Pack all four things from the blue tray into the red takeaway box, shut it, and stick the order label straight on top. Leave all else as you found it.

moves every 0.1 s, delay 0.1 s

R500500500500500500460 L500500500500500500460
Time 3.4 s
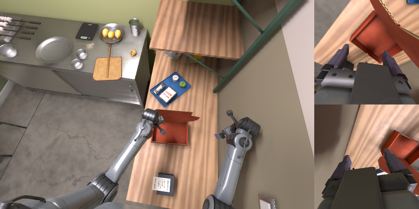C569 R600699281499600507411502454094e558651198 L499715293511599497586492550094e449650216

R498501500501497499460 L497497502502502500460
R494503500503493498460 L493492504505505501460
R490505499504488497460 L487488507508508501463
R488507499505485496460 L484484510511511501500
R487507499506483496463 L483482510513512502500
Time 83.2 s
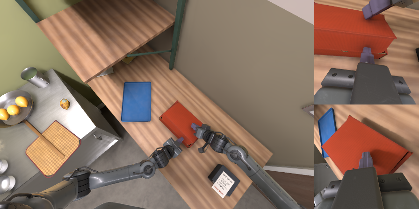C570 R556703292466575557592540502000e619626192 L539709272561561551564500423000e423650221

R512507512 L503499499500497500500
R516508515 L503499499500498500500
R516508515 L501500501
R510507510 L502501502
R503505503 L503502503
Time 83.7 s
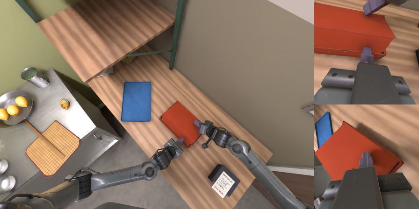C570 R563707299466575557592540502000e619626196 L540709271560561552566500425000e425651219

L504502504
R498503497 L505502505
L504501504
hold
hold
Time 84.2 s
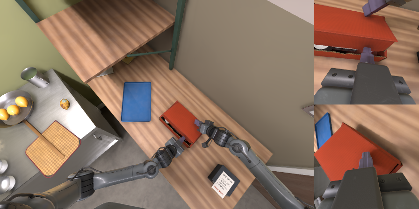C570 R563707299467575557592540502000e618627196 L542710273560561552566500425000e427651220

R495499494
R490494489
R485490484
R480488480
R480489480
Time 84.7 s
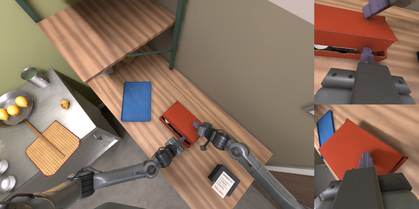C570 R558704294467575557592540502000e619626194 L542710273560561552566500425000e427651220

R483492483
R488499488 L500500499
R493505492 L499500498
R496508496 L498500497
R497509497 L497500497
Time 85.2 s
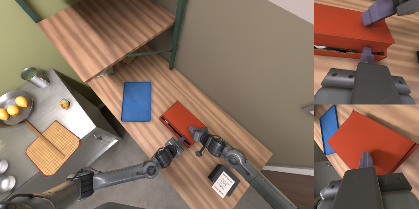C570 R552702288467575557592540502000e619626189 L541710273560561552566500425000e427651220

R498507497
R499504498
hold
hold
hold
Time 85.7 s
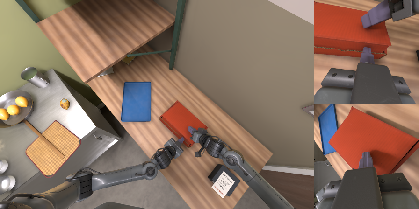C570 R551704287466575557592540502000e618627189 L541710272560561552566500425000e426651220

R499505498 L495498495
R498509497 L489496489500499500500
R495512495 L483496483500499500500
R494514495 L480494480
R497514496 L480490481
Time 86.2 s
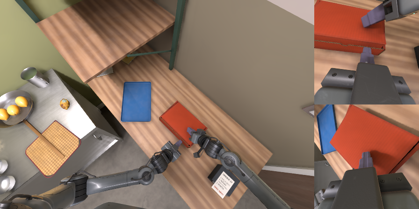C570 R550707286466575557592540502000e616628188 L535708266559561553567500425000e421650217

R497513497 L482487483
R498511498 L487487487
R499508498 L490490490e489497498
R500505499 L495494495
hold
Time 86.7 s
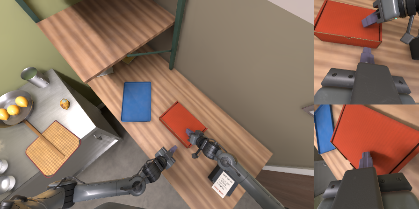C570 R549712285466575557592540502000e614630188 L528702259559561553567500425000e412648212

hold
hold
hold
R500492499e506495502
R500482499
R501477500
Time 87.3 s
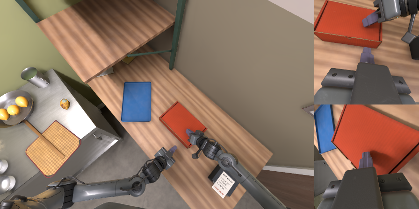C570 R549710285466575556592540502000e615630188 L528702259559560553567500425000e411648212

R500479501
R500488500
R500496501
hold
hold
hold
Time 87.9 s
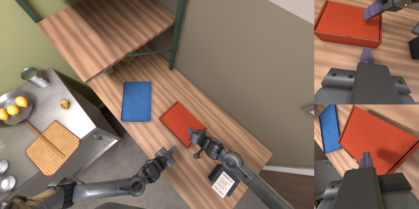C570 R549703285467576556592540502000e618626188 L528702259559560553567500425000e411648212

B498502493
B495506481
B492509468
B490512456
B488515446
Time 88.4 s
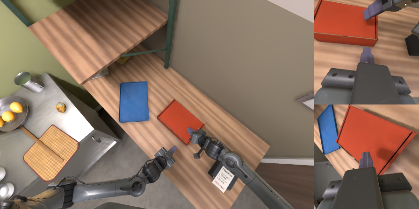C569 R545705286467575557592540500000e613629190 L523704260560560552565500424000e406650215

B485518437
B484520431
B483521427
B483521426
B483520427
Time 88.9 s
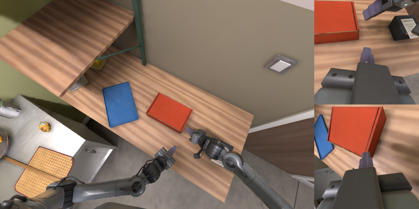C569 R546704282468575558592540498000e613628187 L524703256561560551564500423000e406650213

B484519431
B486517437
B488515445
B489513456
B492509467
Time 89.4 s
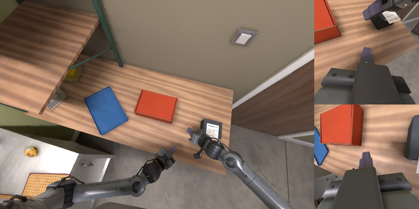C569 R550703288467575557592540500000e618626192 L528702262560560552565500424000e411648216

L500500500 B495505480
hold
hold
hold
hold
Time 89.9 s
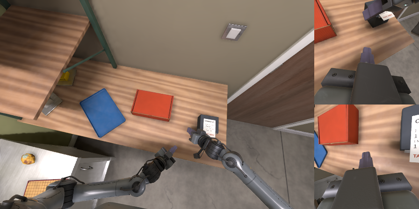C569 R553698286466575556592540502000e622622189 L531697260559560553567500426000e415643213

hold
R503502496501502504524
R507504492503505509500
R511506487504506512500
R512507485505507515500
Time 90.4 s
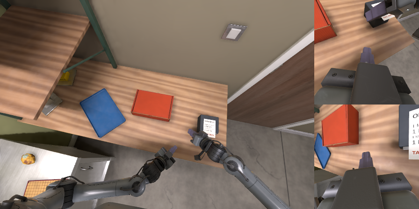C569 R555699284463571560588548499000e622621186 L531697260559560553567500425000e415643213

R514507486505508516500
R515507487505509516500
R516506489506509516500
R516506489506508516500
R517505490505508516500
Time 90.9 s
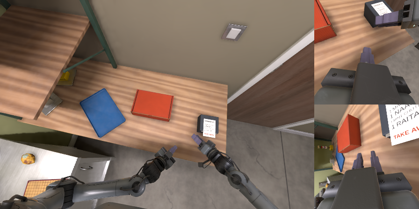C569 R563703277454551573569572492024e622618175 L531697260559560553567500425000e415643213

R518505491505508516500
R519505492506508516500
R519505492506508516500
R520505493505509516500
R521504494505509516500
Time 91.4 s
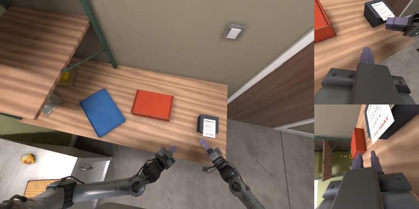C569 R573705272454529584542590492024e616621169 L531697260559560553567500425000e415643213

R522504495505508516500
R523504496505508515500
R524504497505508515500
R524504497505508515500
R519503497505507513500
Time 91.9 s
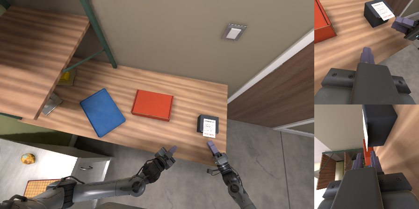C569 R586708269462508592512599496024e606628166 L531697260559560553567500426000e415643213

R513502497503505510500
R507501499501503505500
R503500500
hold
hold
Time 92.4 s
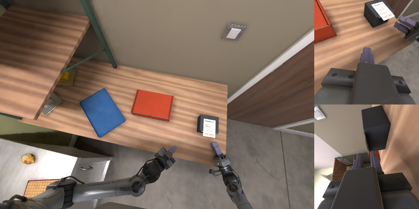C569 R591708268467500595500600500024e600633168 L531697260559560553567500426000e415643213

R497501508
R495501516
R494500519
R494500517
R495500514
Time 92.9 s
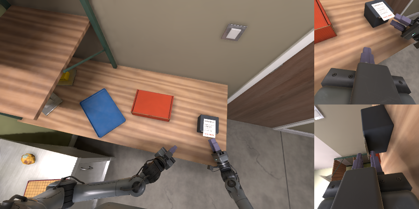C569 R589709275467500595500600500024e599634171 L531697260559560553567500426000e415643213

R495500512
R497500508
hold
hold
R501500499500500500476
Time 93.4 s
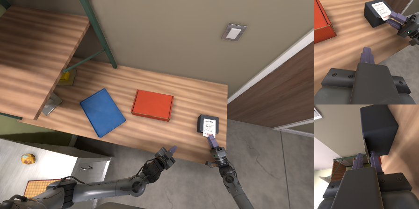C569 R588709279467501595500600500024e598635174 L531697260559560553567500426000e415643213

hold
R500500500
hold
hold
hold
hold
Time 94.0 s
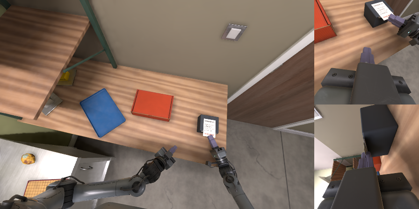C569 R588709279467501595500600500000e598635174 L531697260559560553567500425000e415643213

hold
R500494499498500500500 L495500509
R500487497496500501500 L490499519499500501500
R499481495496500501500e515485482 L486499527
R498477496497500500500 L483499531499501501500
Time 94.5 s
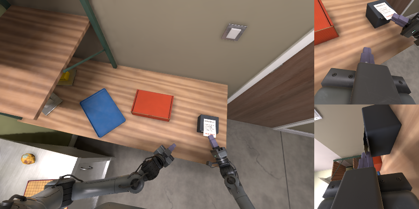C569 R588706279467503595500600497000e600633171 L529697264559561553567500425000e413642216

R493474500497500500500 L481499535499501501500
R485475505497500501500 L481499536499501501500
R472481513498500501500 L481499536499501501500
R461488521498500500500 L480499536499501502500
R454492526 L479499537
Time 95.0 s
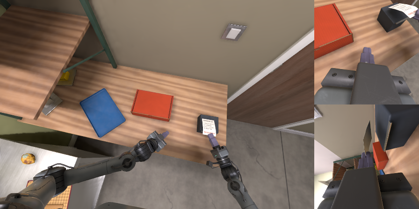C569 R581694280468508594499600491000e605627163 L520696283559563551566500425000e405638226

R453493526499500501500 L481499536499500501500
R454494525 L481499535498500501500e491490521
R454495524499501500500 L481498536498501501500
R453497525498501500500e478516518 L480499537499501502500
R453500524 L481499535
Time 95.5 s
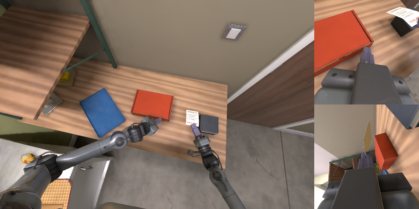C569 R555690294468510594498599489000e595636169 L509696303558566549565500424000e400633237

R455502524499500500500 L482499535499501501500
R453503523498500500500 L481499536
R453504524 L480499536499500501500
R453505523499500500500 L481499535498501502500
R453505523498500500500 L481498536
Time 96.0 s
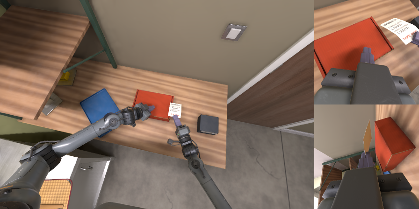C569 R529691307469513594498599486000e579644181 L498695322556568547564500423000e398629246

R453504524 L481498536499500501500
R453504524499500501500e466504530 L482499534499500501500
R456505522e467501530 L483499532499501502500
R463504518498500500500e471499525 L486499526
R473502513e478498518 L490499519
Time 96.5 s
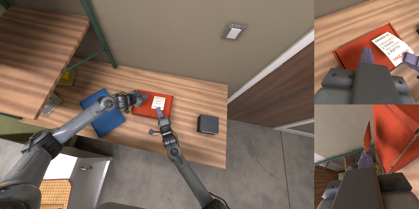C569 R503694320469514594497599484000e559647197 L488695341555570545563500422000e401624256

R486501506e488499510 L496501509
Re497500503
hold
L500500500
hold
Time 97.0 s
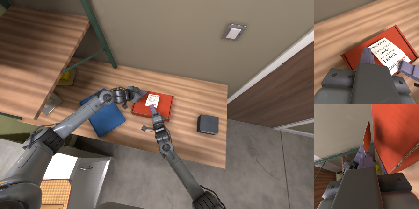C569 R496694324469516594497598483000e553646202 L485694346555571544563500422000e402623259

hold
R501501500
hold
R501500500
hold
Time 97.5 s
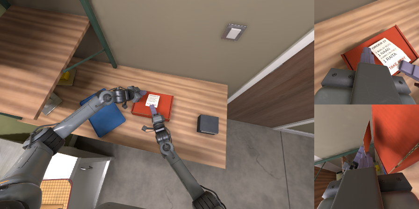C569 R496694324469516594497598483000e553646202 L485694347555571545563500422000e402623259

hold
hold
R500507499 L507502499
R500514498500501500500 L514504497
R501515497 L518505496
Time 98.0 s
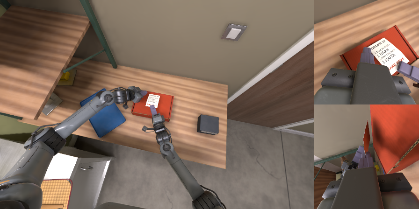C569 R496696323469516594497598483000e553646202 L487695346555571544563500422000e403624259

R499512497 L517505496
R499510497 L516505496
R500510497 L516505496
R500510497 L516507496
R500508498 L515508497
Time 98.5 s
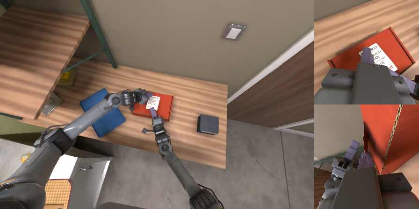C569 R496703322470515594497598483000e550646204 L496698344555571544563500422000e408627259

L511511497
R500501500 L508514498
L506514498
L503512499
L501511500
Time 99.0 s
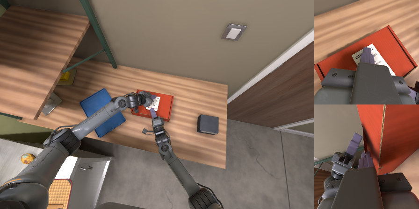C569 R496704321470516594497598483000e549645205 L501704343555571544563500422000e414629259

L500509500
L500506500
hold
hold
R499499499500499500514 L499505499499500501500
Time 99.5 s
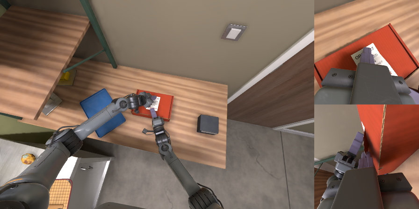C569 R496705322470516594497598483000e549645205 L501706343555570545563500422000e416630259

R499498499
R499498499
R499498499500500500500
hold
R500499498
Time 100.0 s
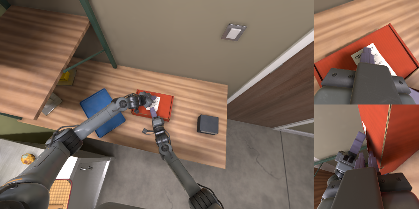C569 R496704322470516594497598483014e550645204 L501706343555570544563500422000e416630259

R502498491
R506496482500500500526
R509490476497500500500
R510482474495500501500
R510474472492500502500e524500461
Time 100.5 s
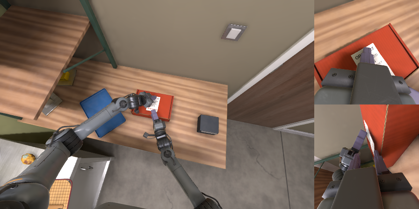C569 R499700314470518594497598480040e554646196 L501706343555570544563500422000e416630259

R510467471490500502500 L499504499e500498503
R511465471490500502500 L499498497
R510466473490500502500 L498491493
R508472479492500502500 L497489487
R505479486494500502500 L496495482
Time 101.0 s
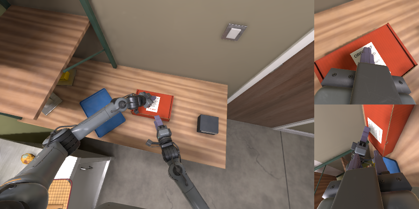C569 R504683298469534588493592462040e565644175 L501704341555571544563500422000e414629259

R503489493 L497503482
R501497497 L498508487
L498510493
L499509496
L499500495
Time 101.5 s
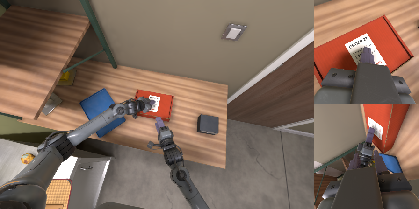C569 R506679295468537587492591458040e567643170 L499707334555571544563500422000e409630254

L499491492
L498489487
L496495483
L496503482
L498507486
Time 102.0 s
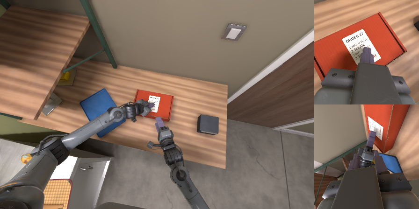C569 R506679295468537587492591458040e567643170 L498704327555571544563500422000e405630251

L499510492
L499511497
L500507498
hold
hold
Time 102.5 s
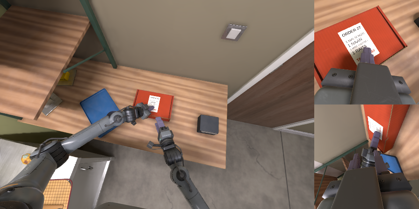C569 R506679295468537587492591459040e567643170 L498707325555570545563500422000e404631248

L499493497
L496481495499500500540
L485470495500500500540e475486499
L472469493500500500540
L464471491500500500540
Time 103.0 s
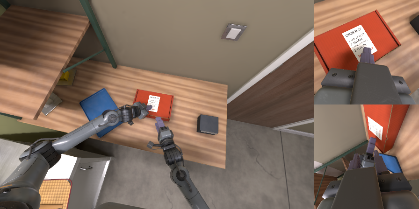C569 R506679295468537587492591458040e567643170 L493698322555571544563500422000e398628247

L461474490500500500540
L461475490500501500540
L462476491500501500531
L469481492
L478486494
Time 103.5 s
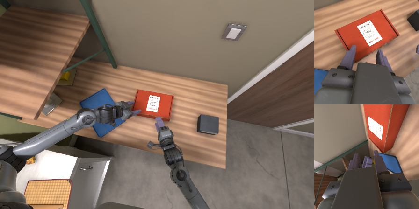C569 R505679295468537587492591458040e567643170 L472684317555571544563500422060e378614241

L490493497
hold
L500500501
hold
hold
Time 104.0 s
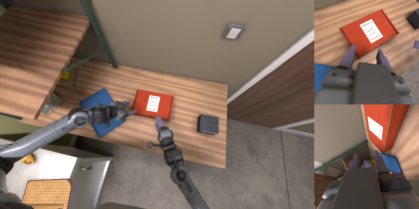C569 R506679295468537587492591458040e567643170 L468681316555571544563500422060e373608239

hold
hold
hold
hold
hold
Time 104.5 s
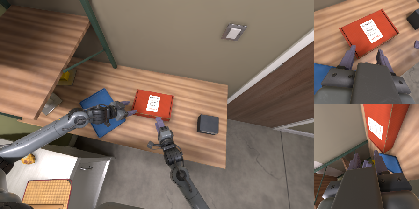C569 R506679295468537587492591458040e567643170 L468681316555571544563500422060e373608239

hold
hold
hold
hold
hold
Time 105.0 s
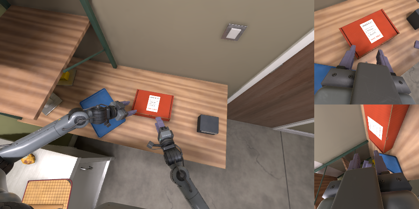C569 R506679295468537587492591458040e567643170 L468681316555571544563500422060e373608239

done
